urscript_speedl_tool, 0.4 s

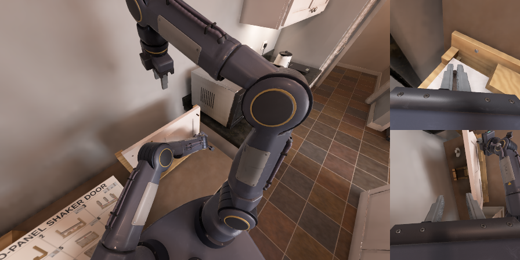R -123 236 443, -13 93 33, 56 35 -75, 42. L 23 738 561, -4 74 67, -62 50 -60, 7. Base. Head -29 49. Camera 1598, 0 75 66, 100 0 0

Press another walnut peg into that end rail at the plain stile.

speedl(in_tool([0.000, 0.001, -0.001, 0.00, 0.00, 0.00]), a=5) # right
rq_move(158) # right
speedl(in_tool([-0.009, 0.000, 0.005, 0.00, 0.00, 0.00]), a=5) # left
rq_move(254) # left
set_base([0.000, 0.000, 0.000])
set_head([0.00, 0.00])
